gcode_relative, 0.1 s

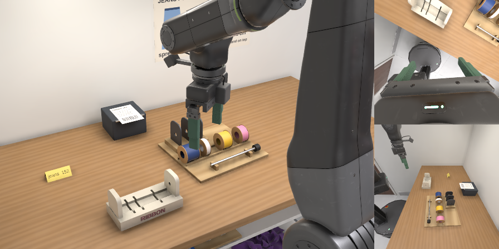R 371 -234 275, 0 0 -100, 0 -100 0, 110. Camera 60 507 737, 38 -79 -49, -90 -44 1

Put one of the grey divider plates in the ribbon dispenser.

G91 G1 X1.9 Y-2.2 Z-0.9
